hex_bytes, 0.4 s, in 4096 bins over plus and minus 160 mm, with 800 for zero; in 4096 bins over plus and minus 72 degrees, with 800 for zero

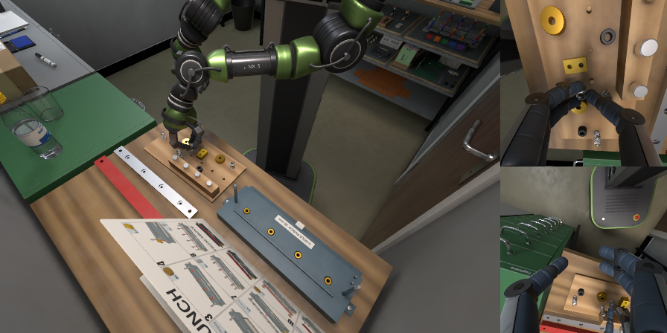R -179 501 682, 0 100 0, 96 0 -28, 42, tips 0 -30 146, 12 29 147, -12 29 146. L -172 560 475, 4 100 3, -74 5 -67, 3, tips 0 11 146, 12 -9 147, -12 -9 147. Base. Camera 604, 1 82 58, 100 -2 0

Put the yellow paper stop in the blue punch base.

800800800800800800AA880080080080080080080080080060D99A8028057FE7EAFFF800800800800800800800800800800800800
